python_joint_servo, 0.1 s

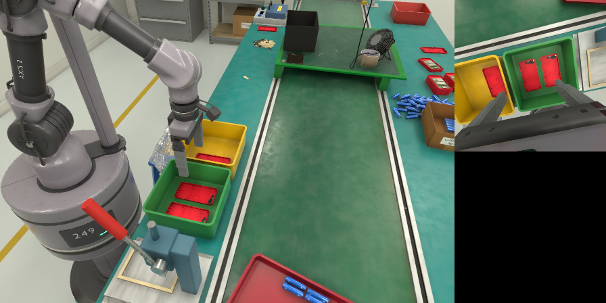R joints -60 11 119 -16 59 -1, 214 316 169, 0 0 -100, 71 -71 0, 110. Torso joints 31. Camera 773 115 736, -64 36 -68, 50 87 -1
arm.servo_j([-1.044, 0.189, 2.077, -0.277, 1.029, -0.017])
arm.gripper.move(0.110)
torso.move(0.031)

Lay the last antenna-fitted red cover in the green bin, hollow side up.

finish()
